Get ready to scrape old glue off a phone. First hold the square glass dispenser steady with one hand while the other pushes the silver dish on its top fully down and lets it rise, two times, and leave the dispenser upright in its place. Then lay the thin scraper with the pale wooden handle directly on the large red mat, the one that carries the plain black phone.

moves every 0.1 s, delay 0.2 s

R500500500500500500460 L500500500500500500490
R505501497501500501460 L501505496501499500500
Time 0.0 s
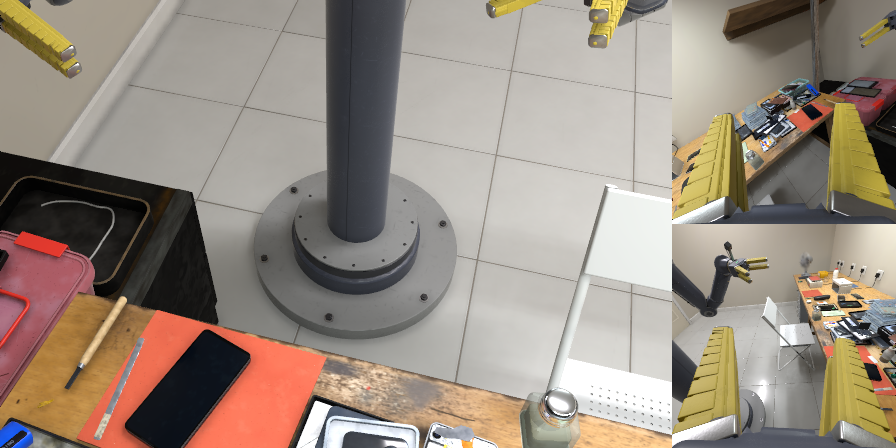C552 R433627426595517475472519406110e386665512 L556621421428507431434524571110e624677518

R513502491502500502460 L502512490502496500500
R524505483503500503460 L503521481503493501500
R533507477504501504460 L504530474504491501500
R539508473505501505460e517502469 L505537469505489501500
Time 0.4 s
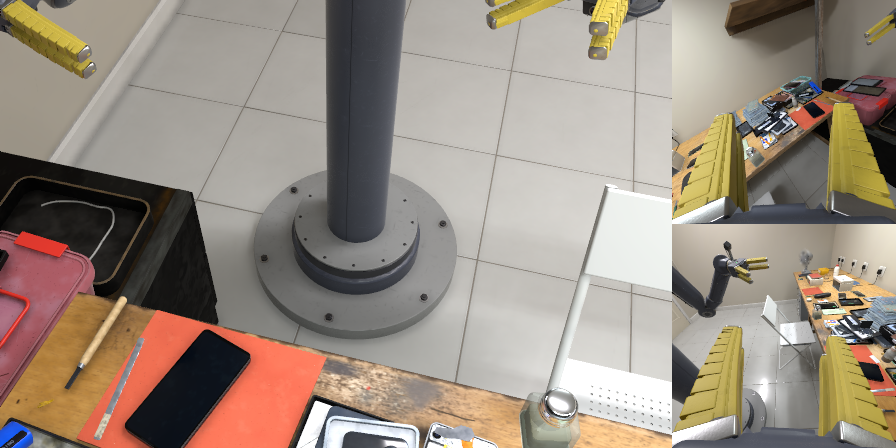C552 R437628424595519475472520406090e387665510 L556625417431508428431523569104e622678518

R542509471505501506460e519501466 L506538466505488501500
R543510470505502506460e519499466 L506539465505488501500
R542511470505502507473e519497466 L506539465505488502500
R542511470505502508500e520496466 L505539466505488502500
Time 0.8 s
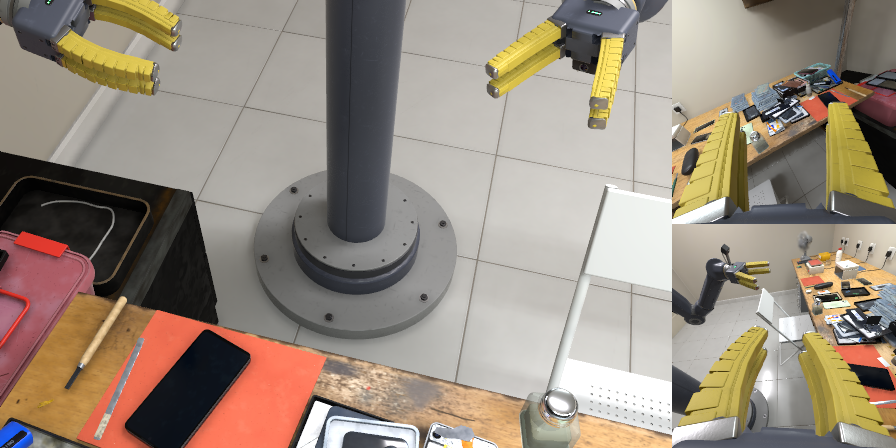C552 R454631412593528476469525408036e393665498 L559640404443512419421517559100e611683520

R542512470505502508500e521494466 L505539465504488502500
R542513471504501508500e522493466 L505539465503488503500
R542513471502501509500e523491466 L505539465502489503500
R542512470501501510500e524489466 L506539466502490503500
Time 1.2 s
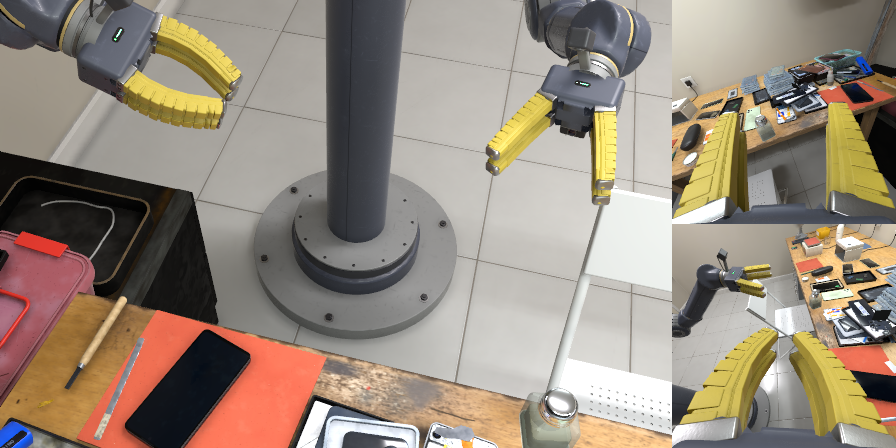C552 R470636401589539477465528411017e402663483 L560655391455515412413512547100e595687518

R543511470501501510500e526487466 L506539466501490503500
R543511470500500509500e528486466 L506539466500490503500
R542511471499499509500e529485468 L506539466500490503500
R542511471498499509500e531484469 L506538467499491503500
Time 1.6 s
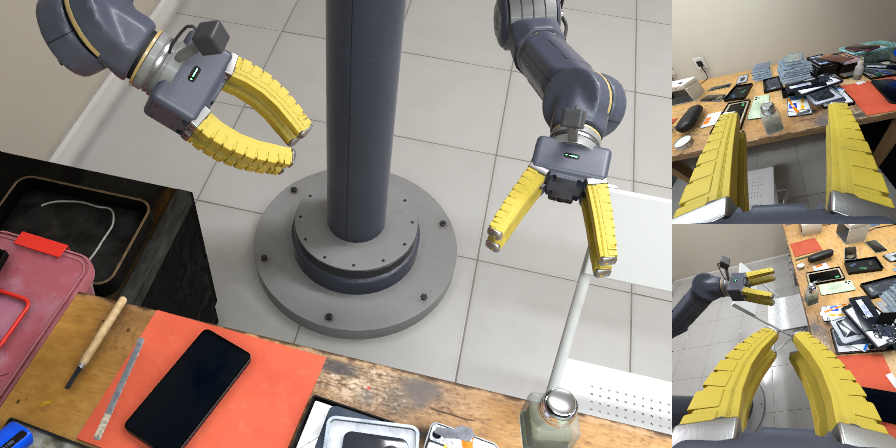C552 R491642386582553478461525411017e412658468 L563674374469515406406506532100e581689513

R542511470498500509500e533483471 L505537469498492503500
R543511470497500509500e535484473 L505531474498494503500
R543512470496500508500e535483475 L505521481499496503500
R543513471496500507500e531480477 L504512489500497501500
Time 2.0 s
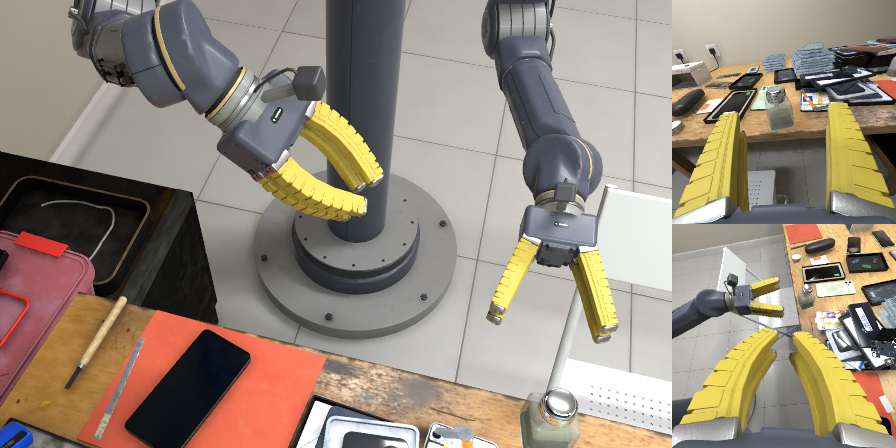C552 R509646374575562478460518410017e425651454 L565691360479512403402502521100e575688505

R542514472496502507500e531480479 L502505495
R541516472496503506500e531481482
R542518472496504504500e534484486
R539520472496505503500e534486489
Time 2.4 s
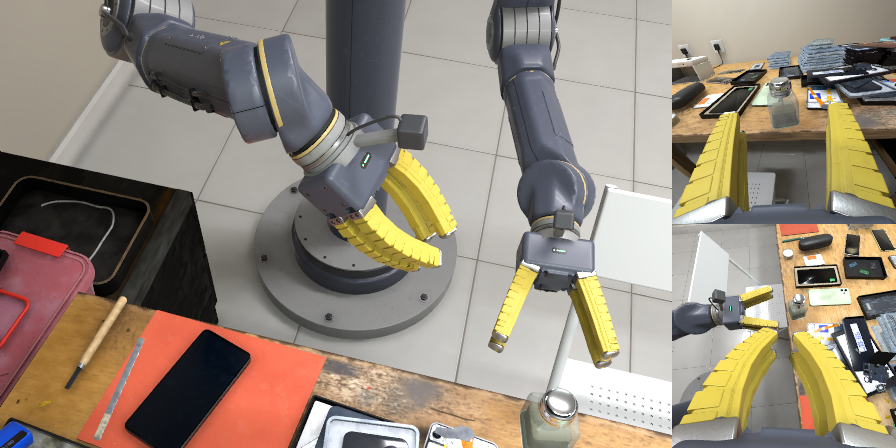C552 R525651363569568475458509410017e440643444 L566695356483511402402500518100e576687500

R538521475496506502500e536489492
R532518479496506501500e530490494
R523514485497505500500e522493497
R512508491498503500500
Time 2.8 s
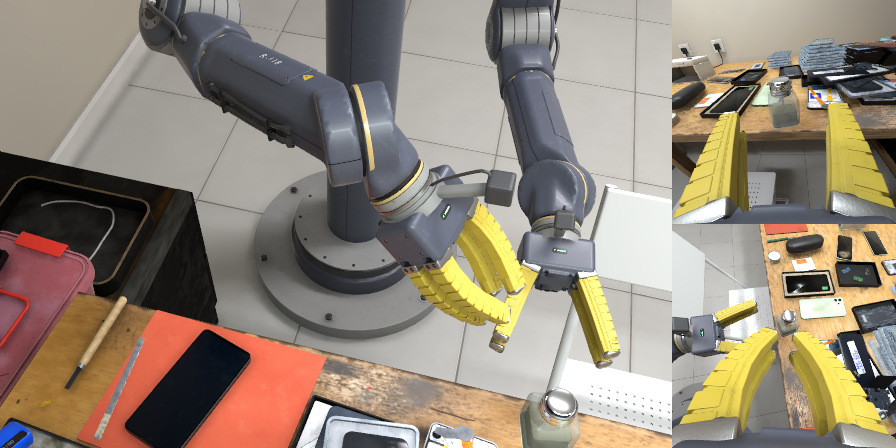C552 R545660350563570467452502412017e455635438 L566695356483511402402500517100e576687500

R505504497
R501501499500501500500
hold
L500500500500500501485
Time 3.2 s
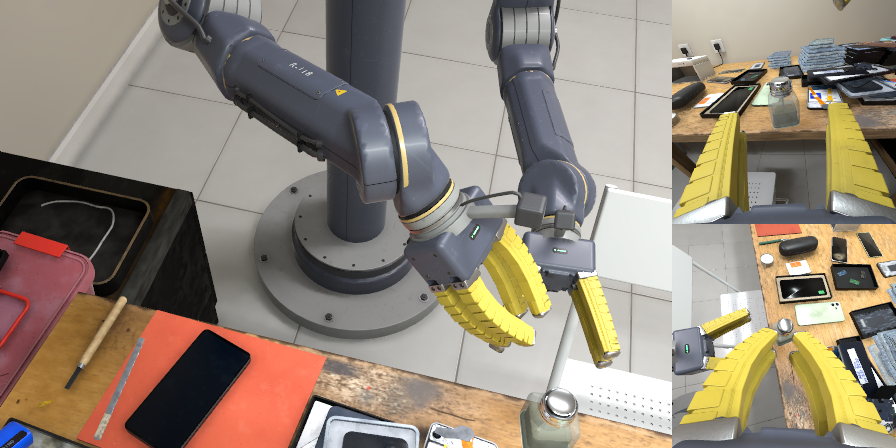C552 R549663347562569463449500414017e462633437 L566695356483511402402500517100e576687500

L499501495
L498504488
R500500500 L497505481
L497506478500501499500
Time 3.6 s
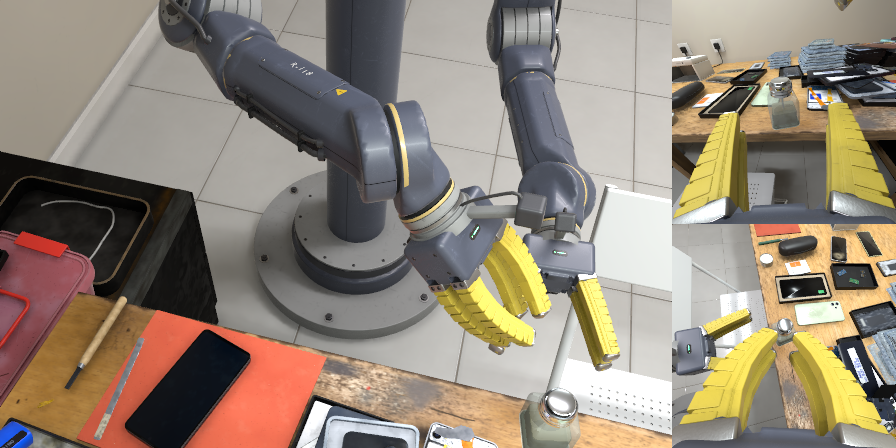C552 R549663347562570463448500414017e462633437 L566695355483511402402499517100e576686499

L496507476
L496508476
R502502497498502499500 L496507478
R505506492496505499500 L498506481500500500460
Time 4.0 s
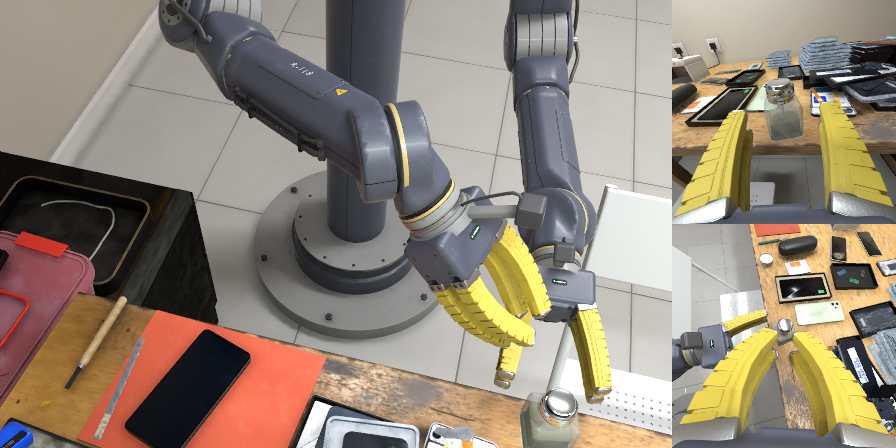C552 R549663347561570463448500414017e462633437 L564698345482510402402500518086e581683490

R509512487494509498500e508505504 L499504487500500500460
R511516481492513497500e510504503 L500501495500500500460
R511518478490515497500e515504504
R513518478489515497500e521503505 L500500500
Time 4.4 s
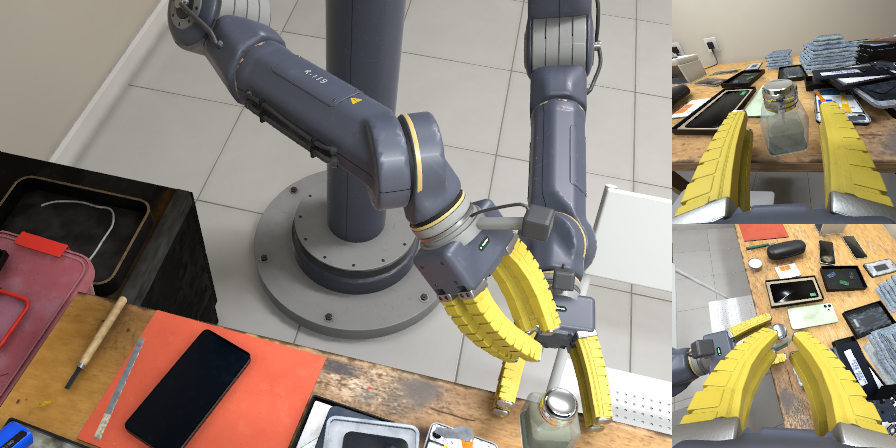C552 R552667342559565453440496420017e464635438 L563700338482510402402500518086e587678480

R512515482491513497500e521501504 L500500500500500500460
R509511487493510497500e518499503 L500500500500500500460
R504506491495506498500e512499502 L500500500500501500460
L500500500500501500490
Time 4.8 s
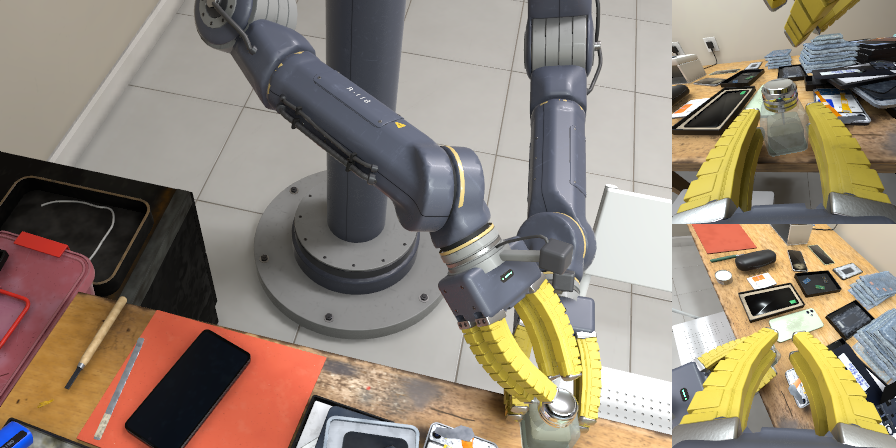C552 R557674334550556434425489434017e472635440 L563700338482510402402500518056e587678480

L500500500500500500490
R500500500 L500500500500500500490
L500500500500500500490
hold
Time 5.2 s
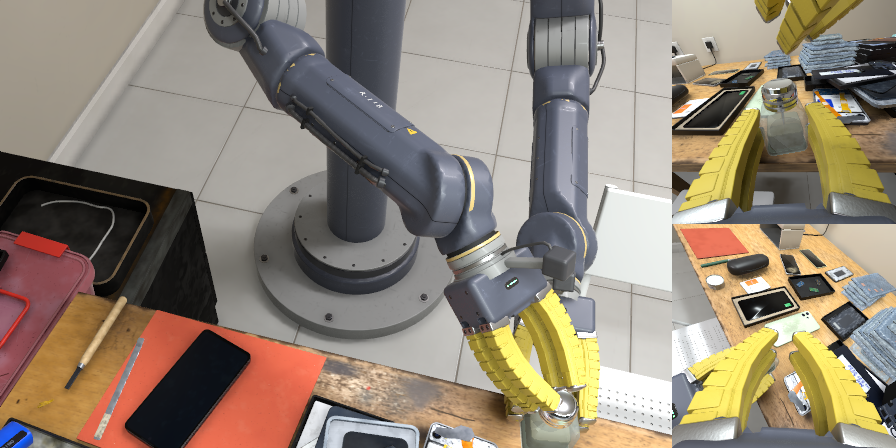C552 R558675333549553430423488437017e475635441 L563700338481510402402500519054e588678479

hold
hold
R503508500e504497499
R505515500e508495499
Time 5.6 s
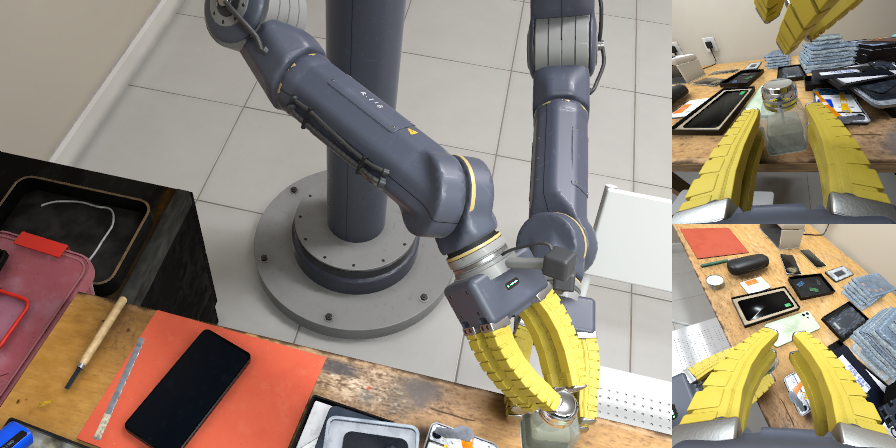C552 R558675332549553430423488437017e475635441 L563700338481510402402500519054e588678479

R505518500
R503519500
R502520500
R501520500
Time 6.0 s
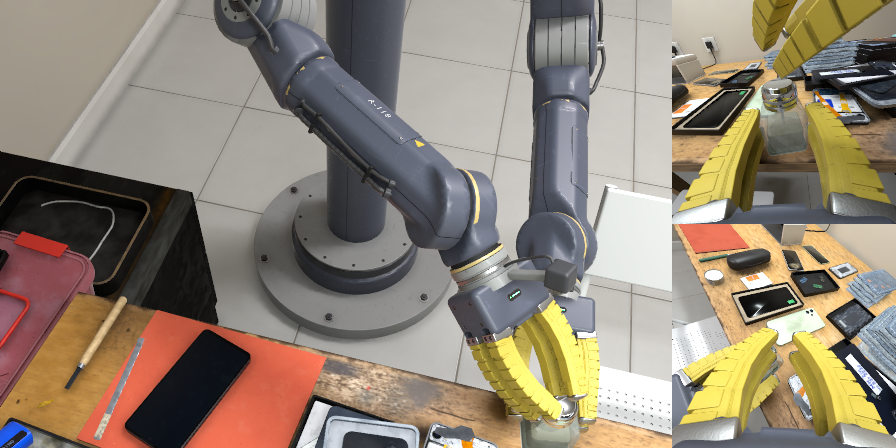C552 R560681332549553430423488437017e478634441 L563700338481510402402500519054e588678479

R500524501
R499526501
R498525502
hold
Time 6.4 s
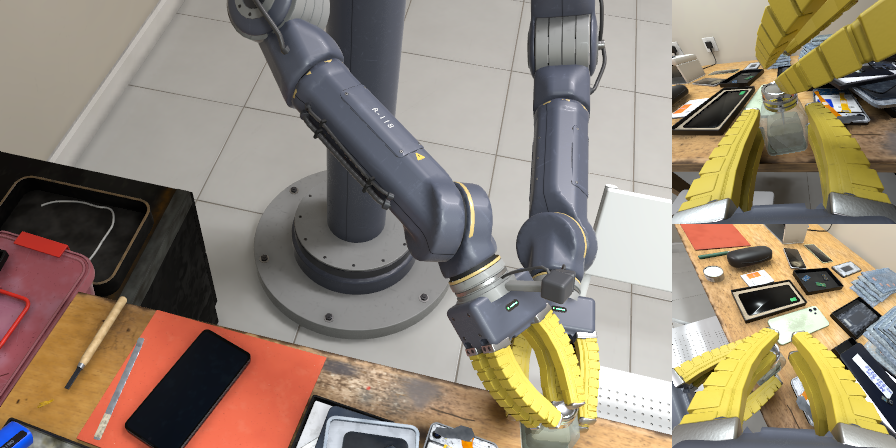C552 R560685332550551430423489437015e482633441 L563700338481510402402500519054e588678479

hold
R497518503
R497511503
R498502502
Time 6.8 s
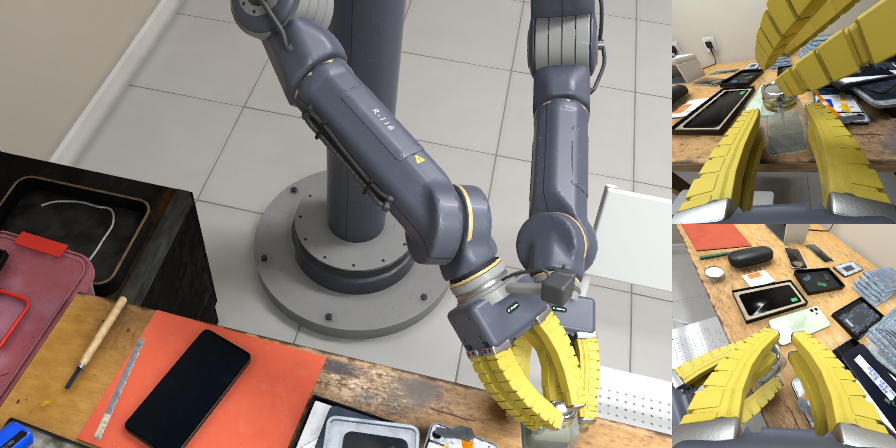C552 R561685332551552431424490436015e484632441 L563700338481510402402500519054e588678479

R498494501
R499492501
R500491500
R501493500
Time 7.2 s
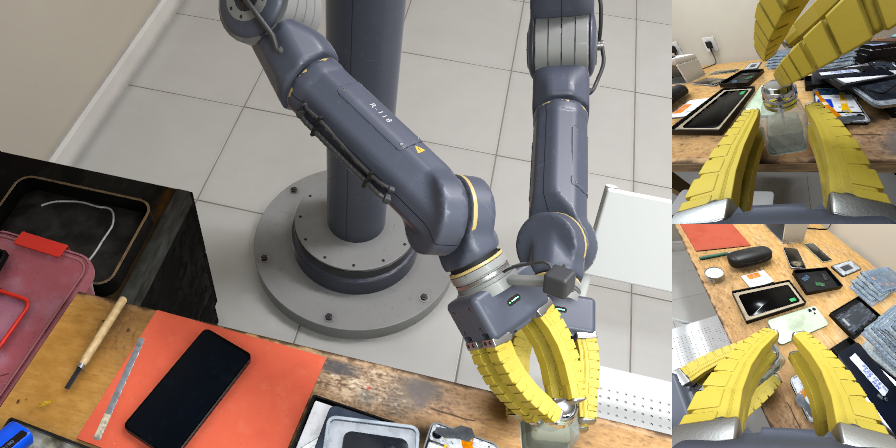C552 R560682333549553431423489437017e480634441 L563700338481510402402500519054e588678479

R500497500
R499506500
R500513499
R500517500
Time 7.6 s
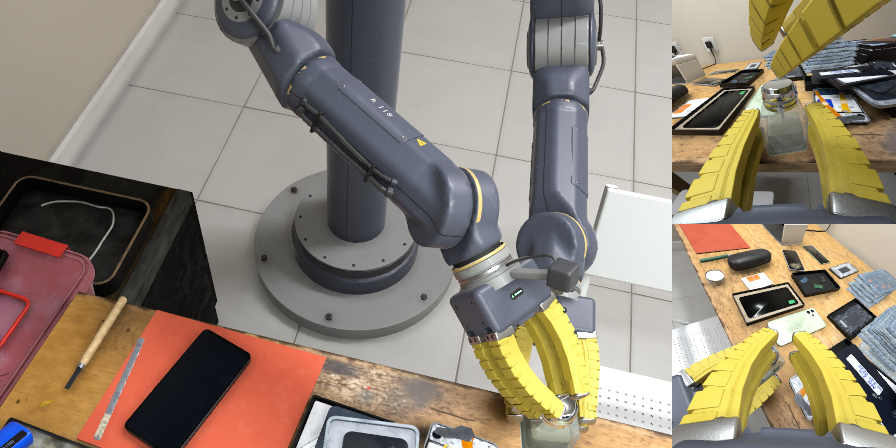C552 R560680333549553430423488437017e479634441 L563700338481510402402500519054e588678479

R500520500
R500523500
R499525501
R498524502
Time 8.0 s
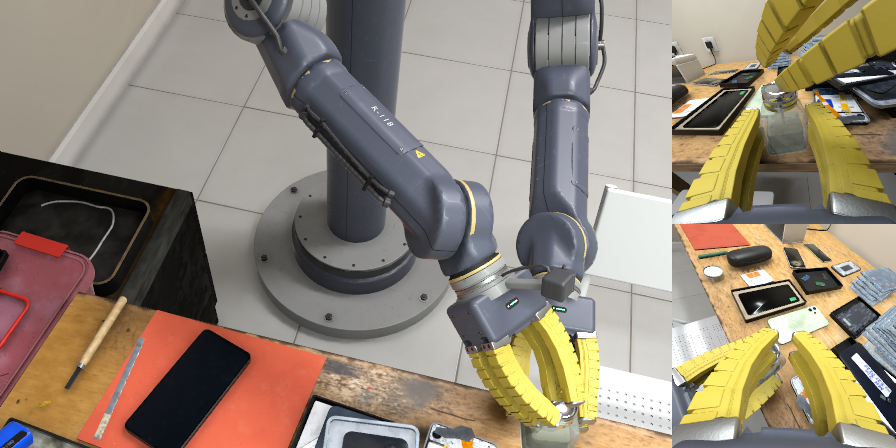C552 R560684332550552430423489437016e481634441 L563700338481510402402500519054e588678479

hold
hold
R497514502
R497504503
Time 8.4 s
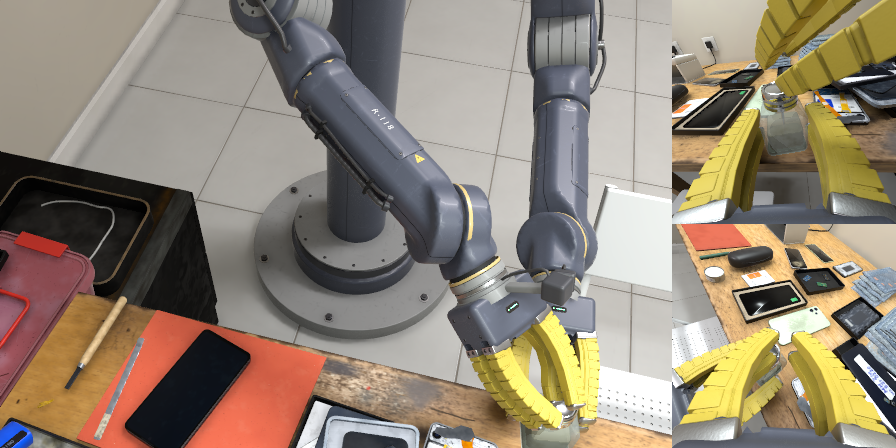C552 R560685332551552431424490436015e483633441 L563700338481510402402500519054e588678479

R497492503
R495482504
R488471510
R480462514500501500500e449502492 L500500500500500500540
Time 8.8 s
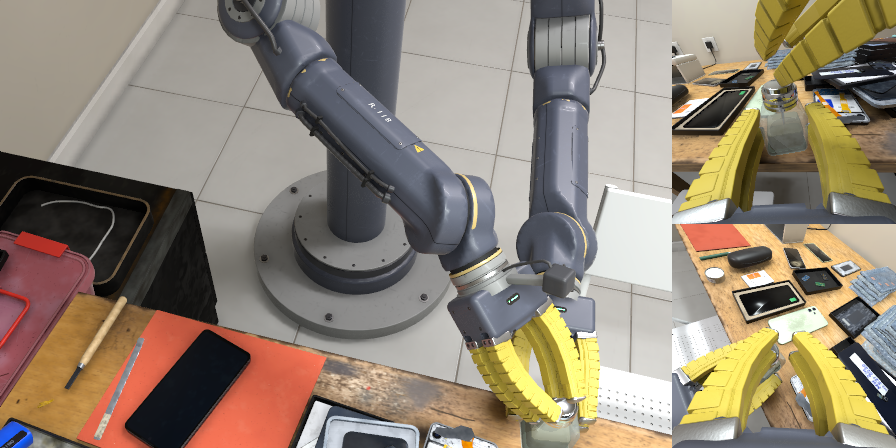C552 R560681333549553431423489437017e479634441 L563700338481510402402500519054e588678479

R470464515503503499500e443489487 L500500500500500500540
R463468513505505499523e444482486 L500500500500500500540
R456475511508507498500e449483491 L500500500500500500539
R452479508510509498500e455486495 L500500500
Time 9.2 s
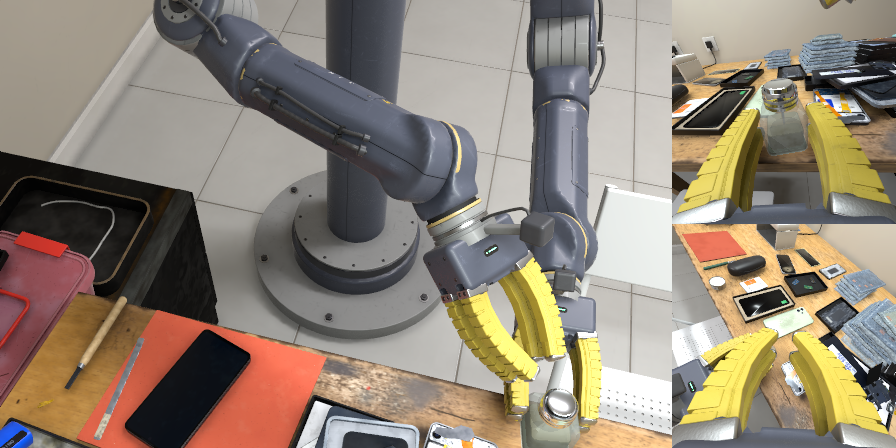C552 R549667338546554430421491440017e460634438 L563700338481510402402500519061e588678479

R449483508510509499500
R447487509510510501500e456480497 L500500501
R447492510509510502500e456475497 L502498509
R446496511508510503500e458477500 L503497518
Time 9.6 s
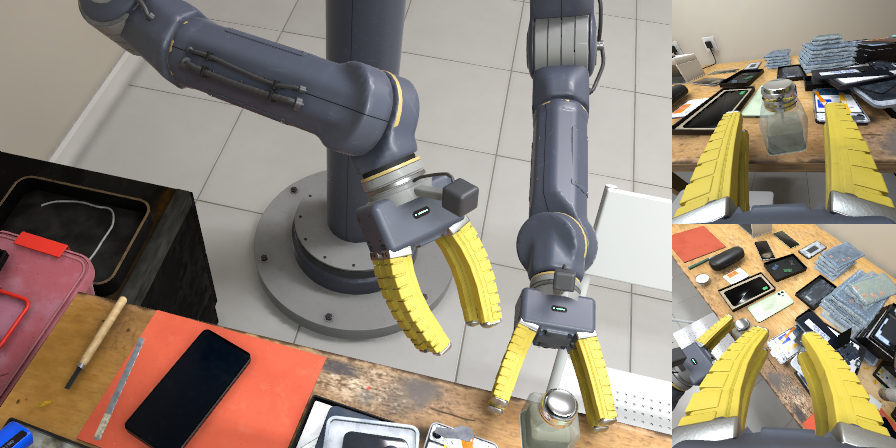C552 R529658342538562432413499450042e440628435 L563700338481510402402500519095e588678479

R445501513507510503500e459476502 L504496526
R446505512507510503500e462480504 L505493530500500500500
R447509512507511503500e466486507 L506489532501501500500
R448513513507512502500e467484508 L506485532502503499500
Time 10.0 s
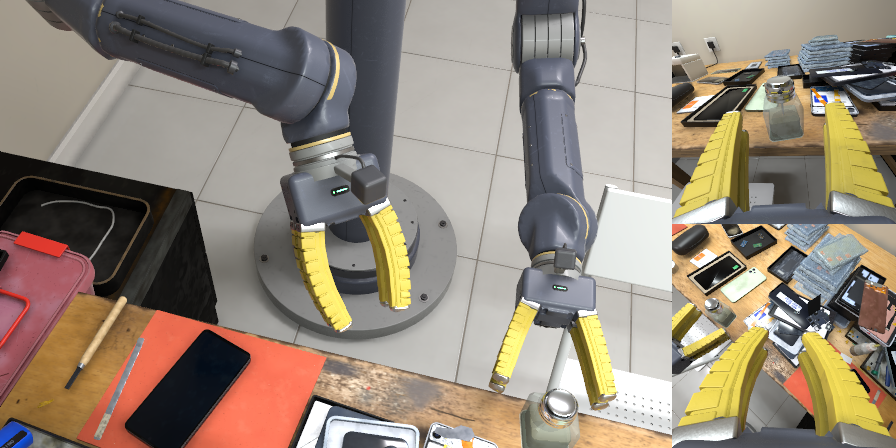C552 R505657347526570434407500464042e422619435 L565699346481511402402500519095e583682488

R448516513507512502500e469488510 L506479529504505499500
R449518513506513501500e472496513 L506476527506506499500
R451521514506513500500 L504478521505506499500
R452522514505513500500 L502484514504505499500
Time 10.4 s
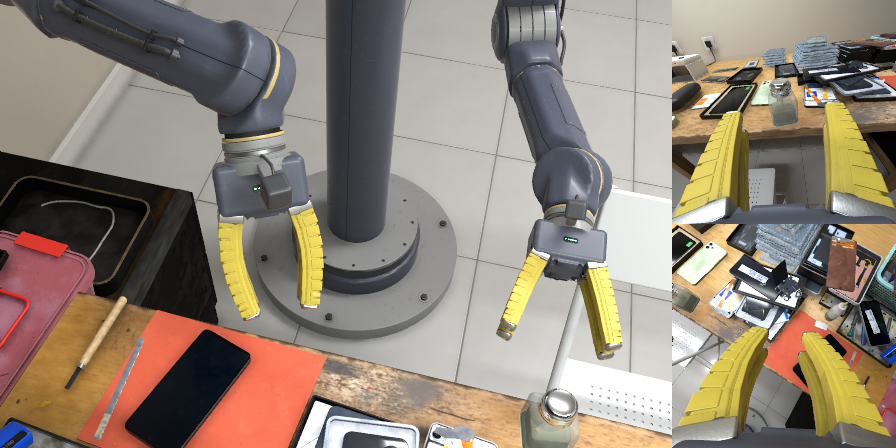C552 R483663352512577437402501481042e407613439 L568691360476516404403500524095e579687502

R453523514505512500500 L500492507
R454525515504512500500
R454524516503512500500e477503518
R455525518503512500500e477498516 L500499499
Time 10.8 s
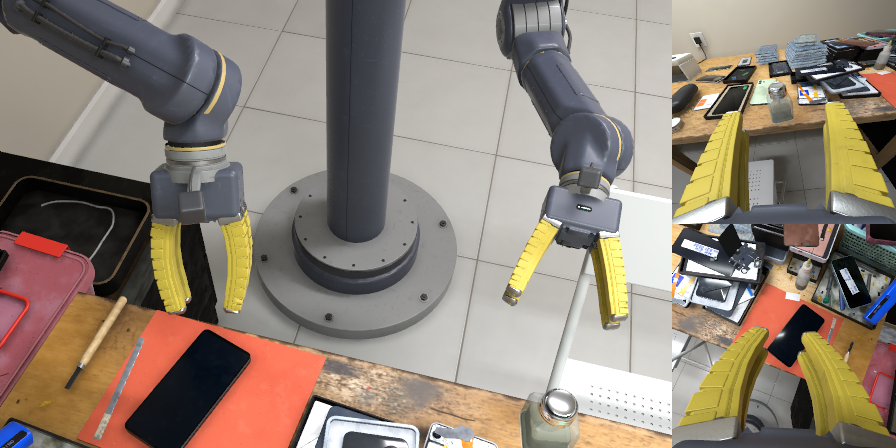C552 R462673359501581442400502500042e396616446 L568686365471521407404500529095e581688506

R455524518503512500500e478495515
R455525518503512501500e480494514
R457524518502511501500e481493514
R460522517502510501500e483494513
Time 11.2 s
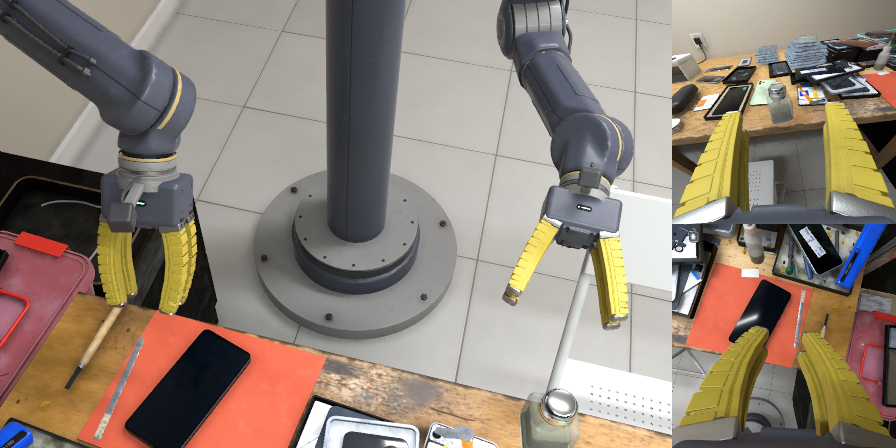C552 R445682365493583445401502516042e386616454 L568686365471521407404500529095e582688505

R469517514502508500500e488496510
R479512509501505500500e492497507
R490506505
R496502501
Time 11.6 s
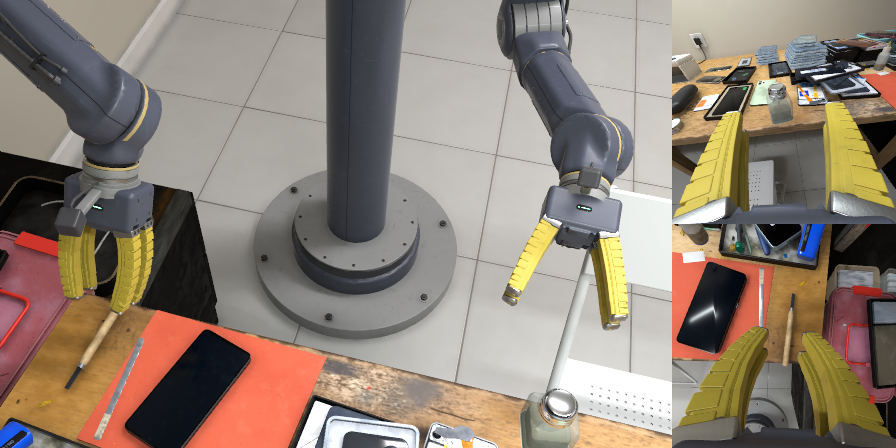C552 R427692373484585449405501531042e379614459 L568686365471521407404500529095e582688505

hold
hold
R500503500504501499482
R500507499508501498500
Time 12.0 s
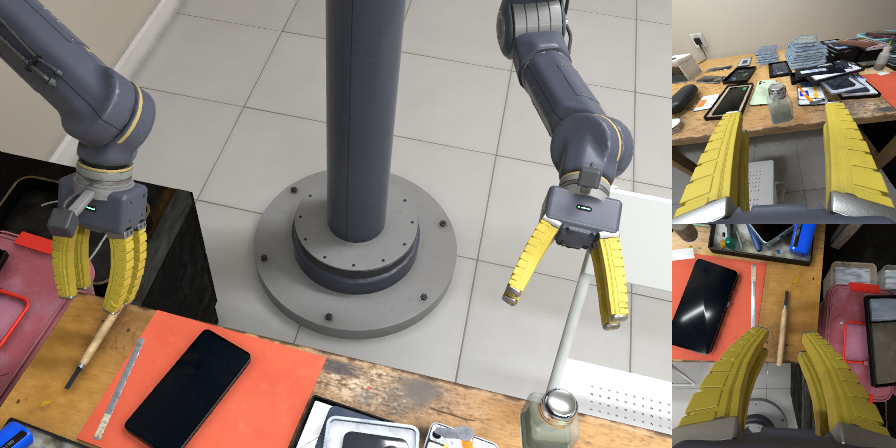C552 R425693373483585449405500532042e378613460 L568686365471521407404500529095e582688505

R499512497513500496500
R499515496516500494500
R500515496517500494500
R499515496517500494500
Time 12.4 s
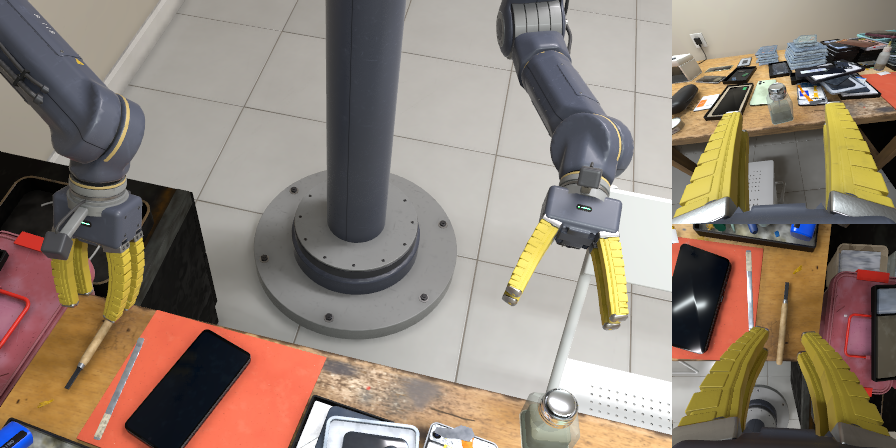C552 R425697373487592462406500533036e380613458 L568686365471521406404500529095e582688505

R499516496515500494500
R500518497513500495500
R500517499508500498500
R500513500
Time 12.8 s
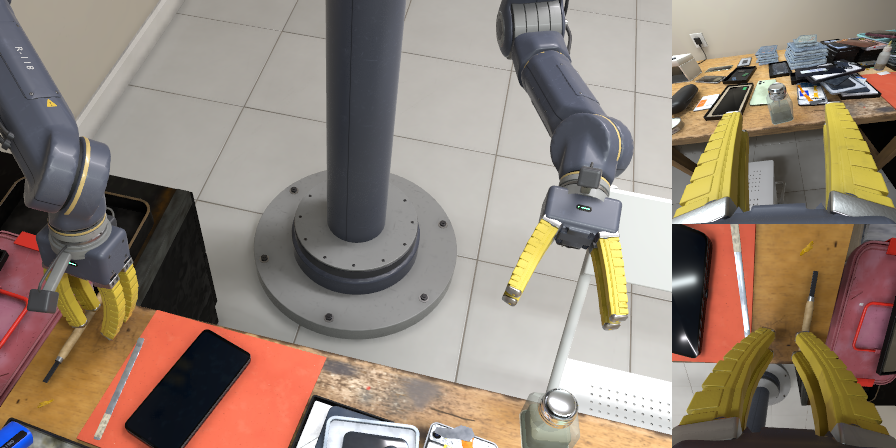C552 R425704371495599485406500533025e388614451 L568686365471521406404500529095e581688505

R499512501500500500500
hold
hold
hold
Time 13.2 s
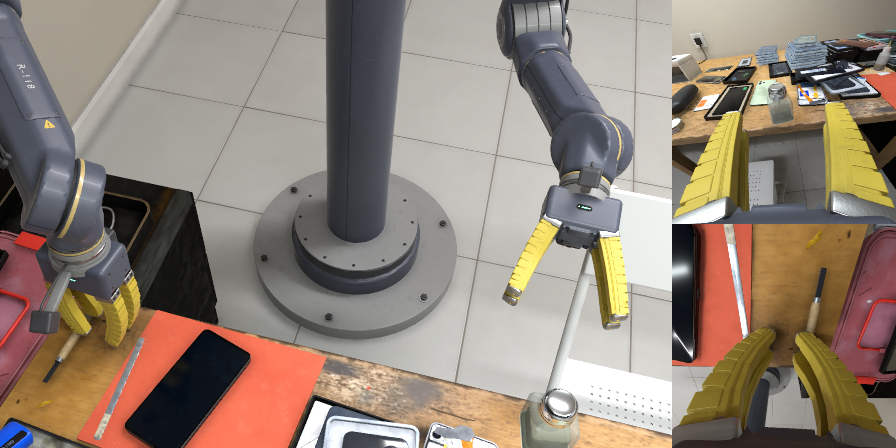C552 R425707371496600491406499533025e393616448 L568685365471521406404500529095e582688505

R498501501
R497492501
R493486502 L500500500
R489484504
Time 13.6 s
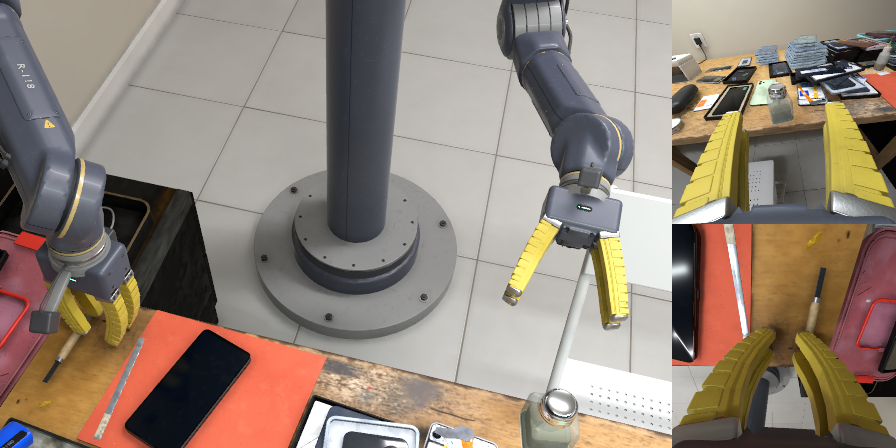C552 R425706371496600492406499533025e393615448 L568686365471521407404500529095e582688505

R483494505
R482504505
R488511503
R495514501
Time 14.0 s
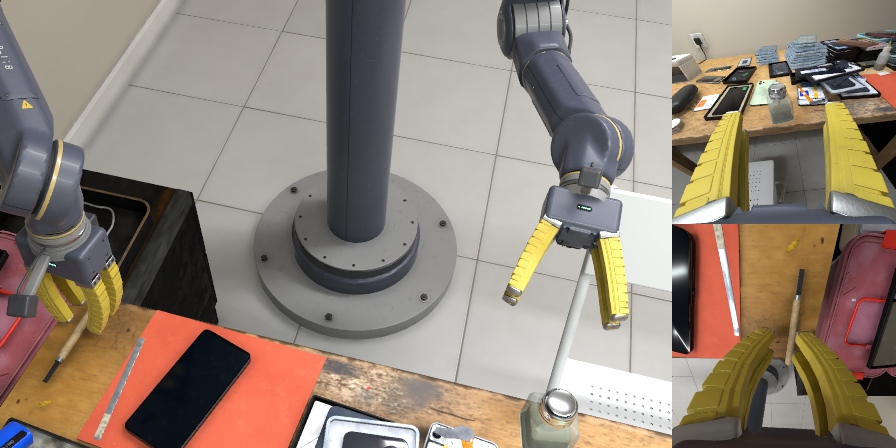C552 R420702372496599490406500533025e388612451 L568686365471521407404500529095e582688505

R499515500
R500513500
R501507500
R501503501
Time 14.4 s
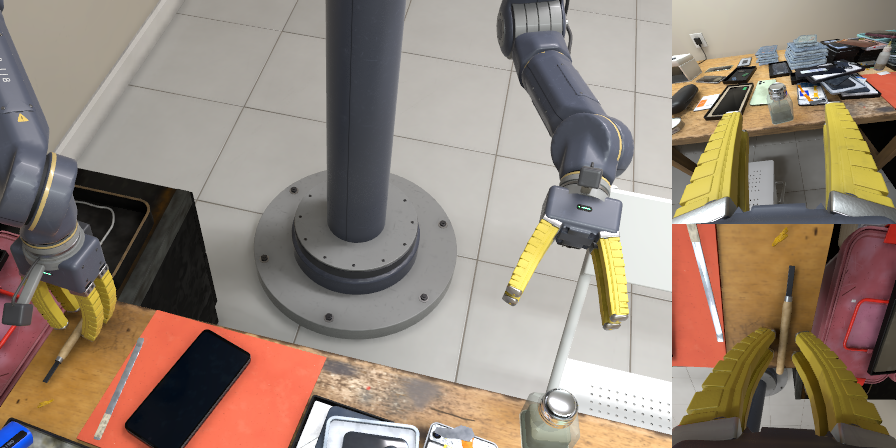C552 R417707373497599490406500533025e388615452 L568686365471521406404500529095e582688506

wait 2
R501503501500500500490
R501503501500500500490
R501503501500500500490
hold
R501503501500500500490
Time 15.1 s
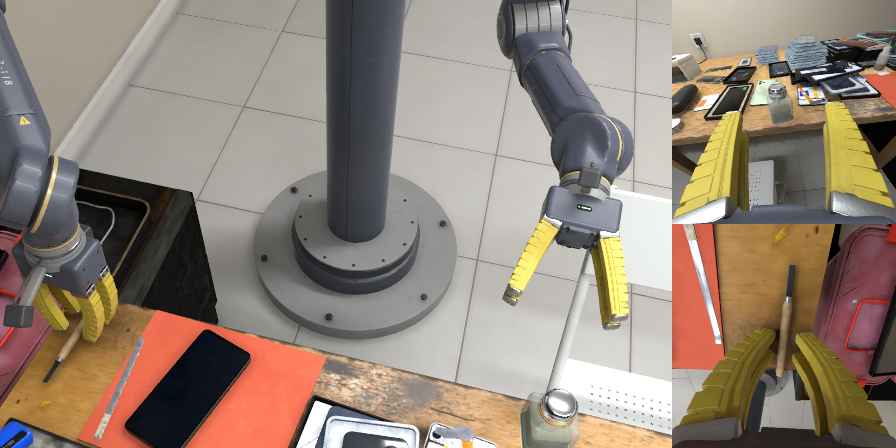C552 R417708373496599490406500533025e388616452 L568686365471521406404500529095e582688505

R500502500500500500491
hold
hold
hold
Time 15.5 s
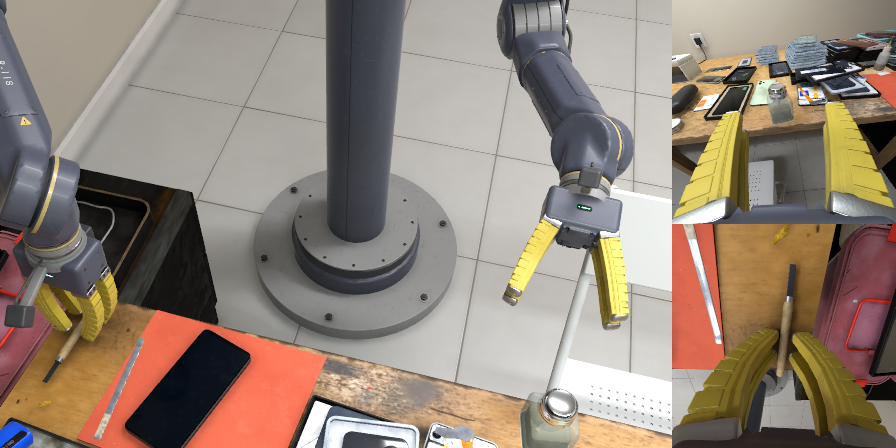C552 R417708373496599490406500533017e388616452 L568686365471521406404500529095e582688505

hold
hold
R500502500500500500497
R502497499
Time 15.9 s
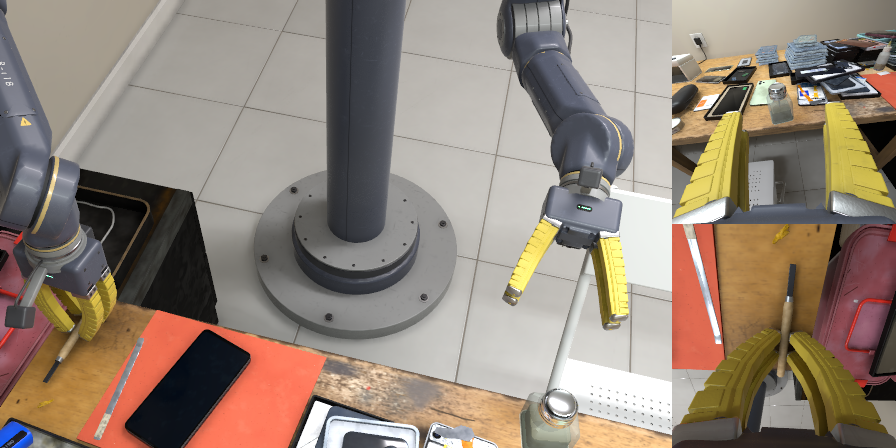C552 R417709373497599490406500533010e388616452 L568686365471521407404500529095e582688505

R506488498
R514480495
R523477492500501500500
R534481487
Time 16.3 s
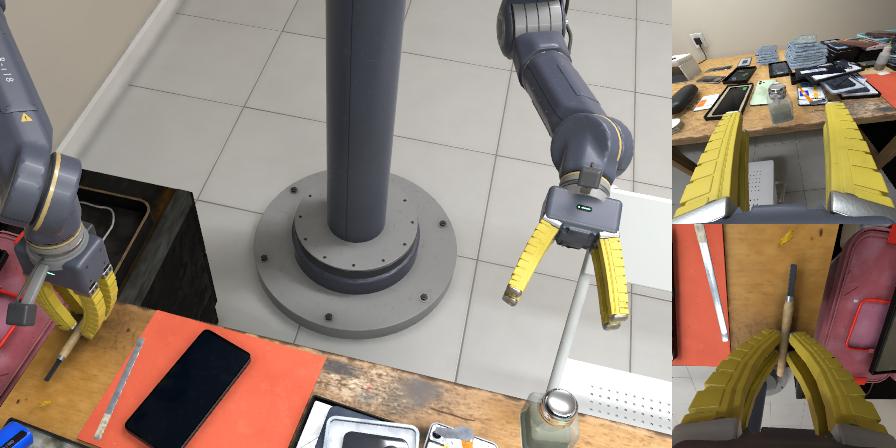C552 R418707373497599490406500533009e388615452 L568686365471521407404500529095e582688505

R544490484500502500500
R550496482500502500500
R551498482500502500500
R551498482500503500500
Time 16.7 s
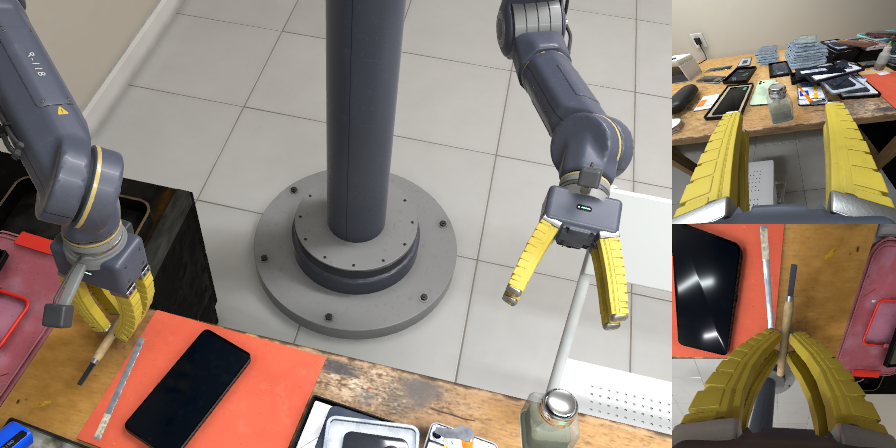C552 R435699367497599490406500535008e396612445 L568686365471521406404500529095e582688505

R551498482
R551498481499502500500
R551498481499502500500
R548501483500502501500
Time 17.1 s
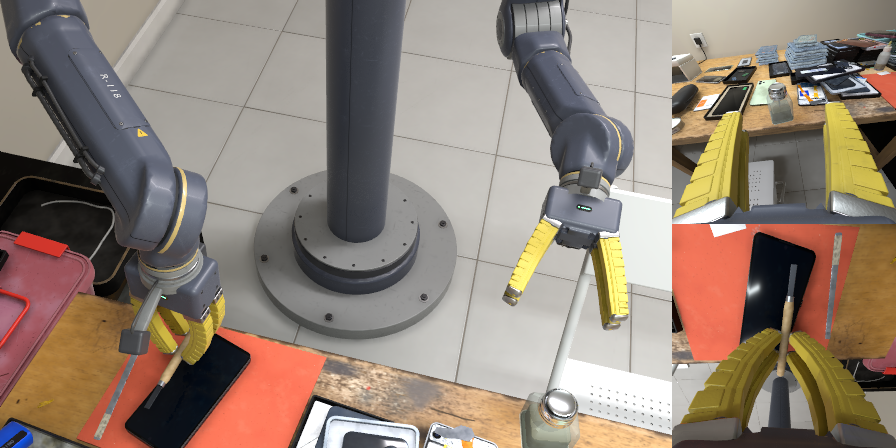C552 R457698359496600491407500538008e414613436 L568686365471521406404500529095e582688505

R542505485500502501500
R533509489
R522512492
R513511495
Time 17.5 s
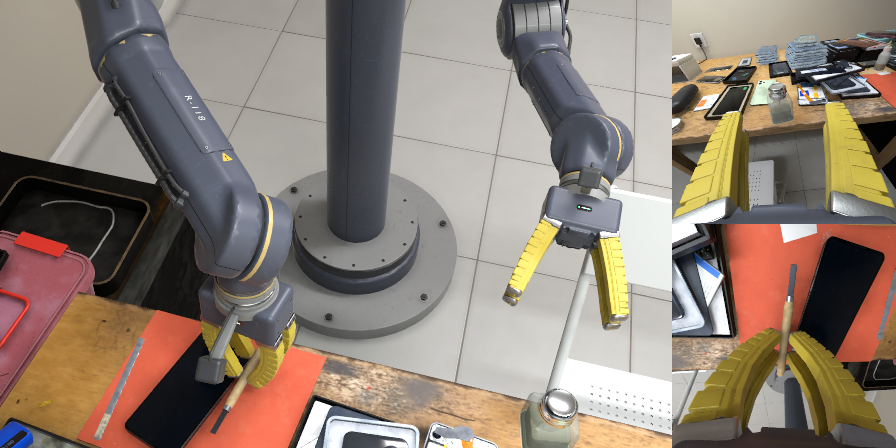C552 R477699352495600491409499541008e438614430 L568686365471521406404500529095e582688505

hold
hold
hold
R500505500
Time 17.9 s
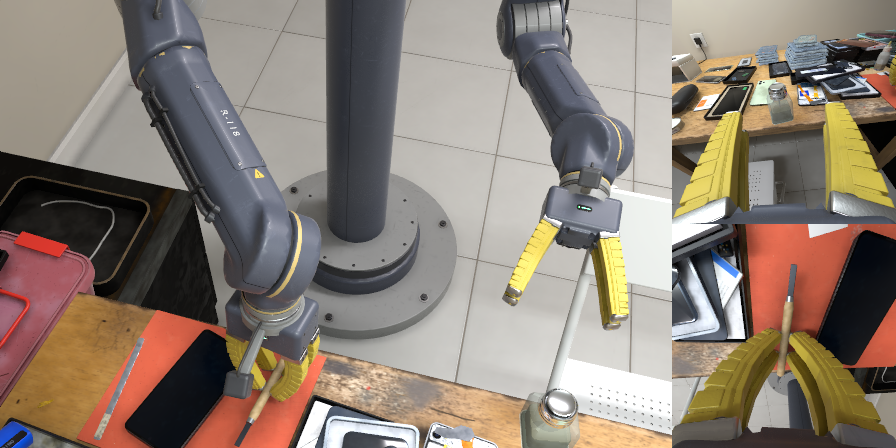C552 R482703350495599491409499541008e450617430 L568686365471521406404500529095e582688505

R500510500
R501512500
R500510499500500500514
R500506500
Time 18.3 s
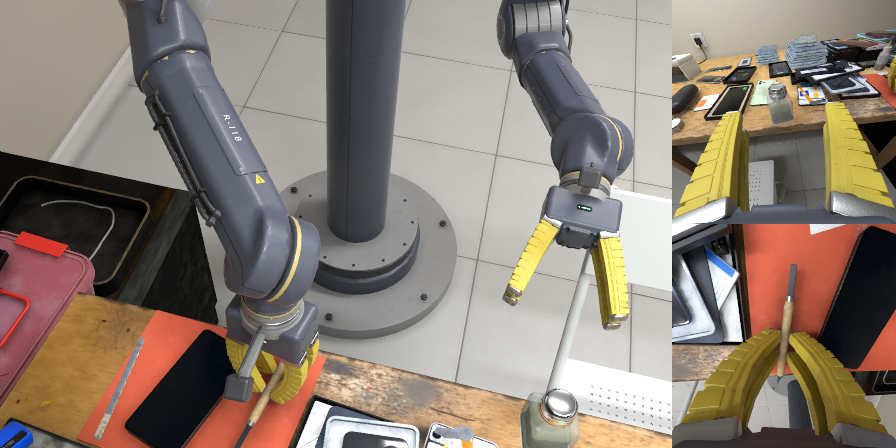C552 R482706350495599491409499541008e451618430 L568686365471521406404500529095e582688505

hold
R500501500
hold
R500501500
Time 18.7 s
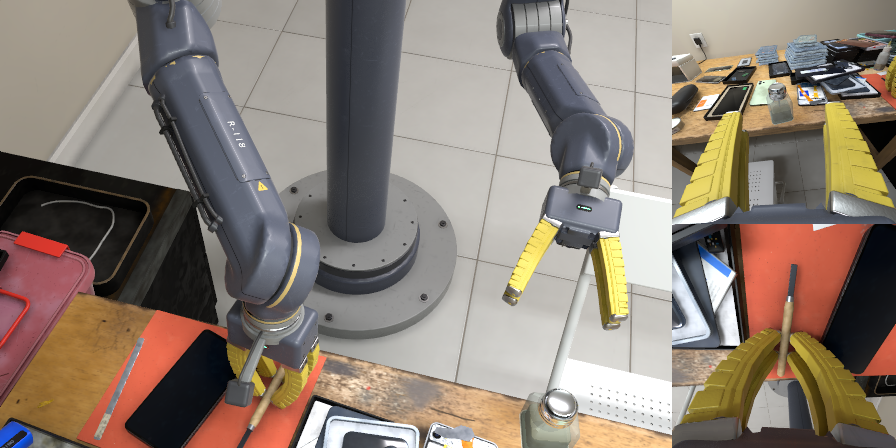C552 R482708350495599491409499541015e453619430 L568686365471521407404500529095e582688505

R500500500
R500493500
R500484500499500500536
R499475503496500501500
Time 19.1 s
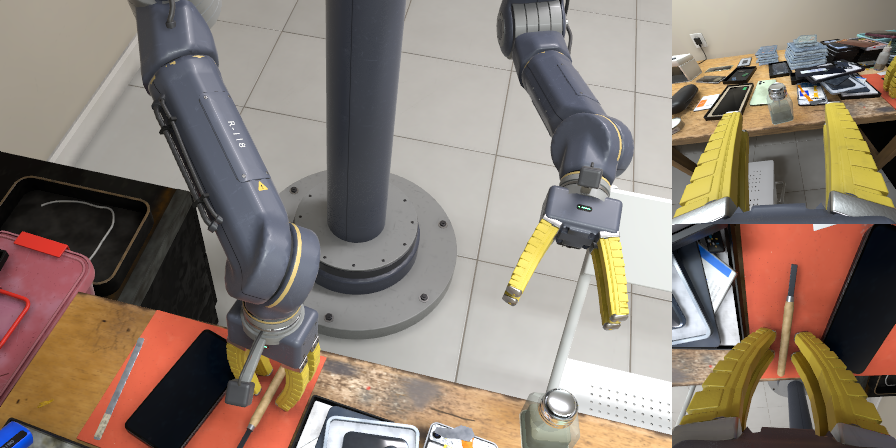C552 R482707350495599491409499541023e453619430 L568686365471521406404500529095e582688505

R498470508493500503500
R497472513490500504500
R497474516488500506500
R496476519486500506500
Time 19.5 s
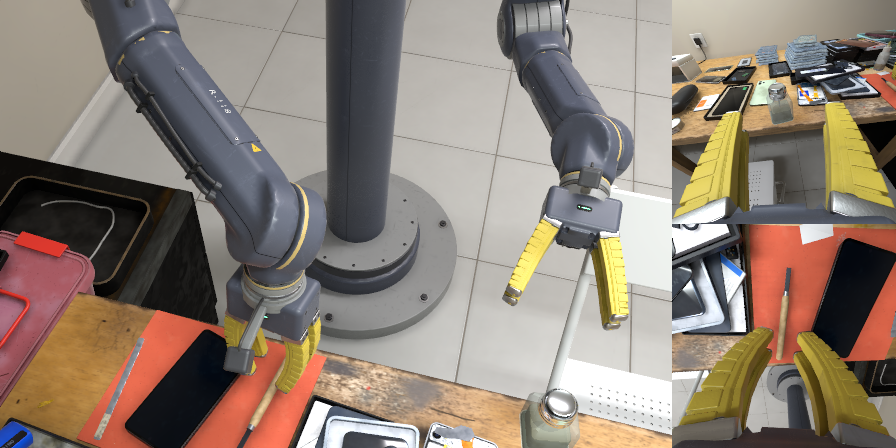C552 R481696352492598483409500541035e440614429 L568686365471521407404500529095e582688505

R497475519485500506500
R497475519485500507500e480471499
R497476518486500507500e490462495
R497480515489500506500e497466495
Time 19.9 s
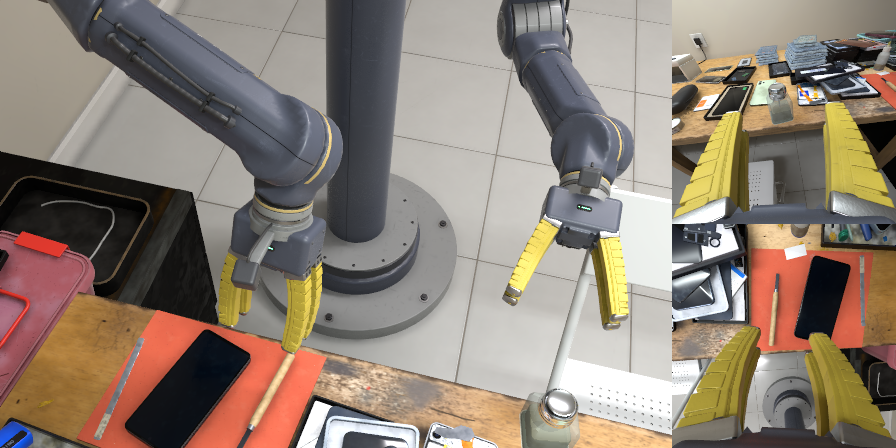C552 R480685360484591462409501541061e424606431 L568686365471521407404500529095e582688505

R498486511492500504500e501476496
R499492505496501503500
hold
R500500500
